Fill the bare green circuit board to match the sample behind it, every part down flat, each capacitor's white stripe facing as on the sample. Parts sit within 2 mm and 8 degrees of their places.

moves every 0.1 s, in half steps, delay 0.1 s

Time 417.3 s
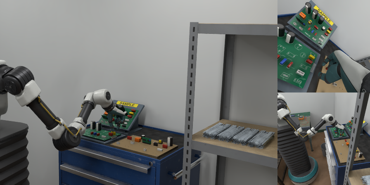C510 R477629707504600502561496579012t515527625i516567626m507543573r490540565l478540558e429615620

R592496461509504511500m499501501
R592496461509504511500i499499500
R590498462509504509500
R587500464507502509500
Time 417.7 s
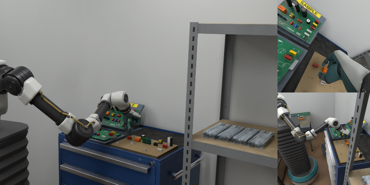C510 R497629699496600508564496577013t515527625i515567626m506543574r490540566l478540559e442603610

R575502469507502507500
R564504475507502505500
R544506481504502504500
R529506487504502504500
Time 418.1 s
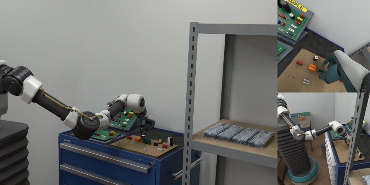C510 R513631693490599513565497576012t515527625i515566626m506543574r490540566l478540559e446597611

R513508492
R504506498
hold
R496498498
